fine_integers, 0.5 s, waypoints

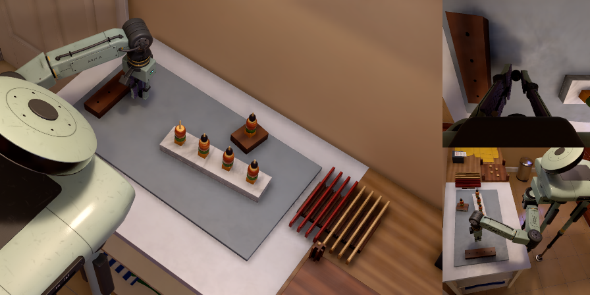R 644 202 79, 0 0 -100, 11 -99 0, 17. Base. Camera -278 -679 1649, 48 30 -82, 60 -80 6
64445,20180,7950,-31336,-1690,-73,1739,0,0,0

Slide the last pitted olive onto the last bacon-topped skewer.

60742,3478,18726,-31390,-1674,23,1488,-17,11,0
